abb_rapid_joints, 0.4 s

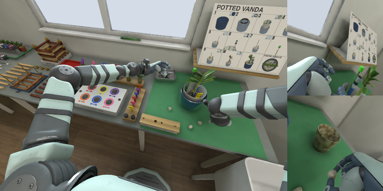R joints 125 16 25 115 57 12 68, 488 -282 872, 16 10 -98, 36 -93 -4, 8, tips 15 24 90, 15 53 92, 5 37 56, -8 34 50. L joints 100 31 54 77 -20 -15 3, 638 7 1040, -12 -96 -26, -99 12 0, 21, tips 14 -16 90, 14 -62 92, 5 -37 63, -8 -34 56. Torso joints 717. Base. Head 15 51. Camera 129 18 1444, 60 16 -78, 25 -97 0
T_ROB_R: MoveAbsJ [124.9,15.9,24.6,114.9,57.2,11.9,68.3], vmax, fine, tool0;
T_ROB_R: g_MoveTo 8.2;
T_ROB_R: Set_thumb [14.7,23.9,90.1];
T_ROB_R: Set_index [15.0,52.5,91.8];
T_ROB_R: Set_middle [5.0,36.8,55.7];
T_ROB_R: Set_ring [-8.2,34.5,50.2];
T_ROB_L: MoveAbsJ [100.0,31.2,54.4,76.9,-19.6,-14.6,3.4], vmax, fine, tool0;
T_ROB_L: g_MoveTo 21.1;
T_ROB_L: Set_thumb [13.7,-15.8,90.4];
T_ROB_L: Set_index [13.7,-62.5,91.5];
T_ROB_L: Set_middle [4.7,-36.6,62.5];
T_ROB_L: Set_ring [-8.1,-34.1,55.6];
Set_torso [717.3];
Set_base [0.0,0.0,0.0];
Set_head [14.6,51.3];

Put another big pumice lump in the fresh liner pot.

T_ROB_R: MoveAbsJ [130.4,21.1,24.7,107.5,47.2,15.4,55.6], vmax, fine, tool0;
T_ROB_R: g_MoveTo 4.8;
T_ROB_R: Set_thumb [14.5,24.7,88.8];
T_ROB_R: Set_index [15.9,48.7,90.4];
T_ROB_R: Set_middle [5.0,36.8,55.6];
T_ROB_R: Set_ring [-8.2,34.5,50.1];
T_ROB_L: Set_thumb [13.5,-15.3,90.1];
T_ROB_L: Set_index [14.3,-62.1,91.3];
T_ROB_L: Set_middle [4.7,-36.6,62.6];
T_ROB_L: Set_ring [-8.1,-34.1,55.3];
Set_base [-0.1,0.0,0.0];
